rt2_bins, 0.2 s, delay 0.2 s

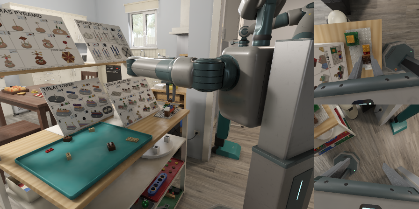R 460 -390 304, 0 0 -100, 0 -100 0, 128. L 637 66 114, -1 1 -100, -77 -64 0, 31. Base. Camera -431 671 458, 87 -40 -30, -42 -91 -1

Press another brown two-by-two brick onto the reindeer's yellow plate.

0 128 128 128 128 128 128 0 129 128 120 128 127 127 255 128 128 128
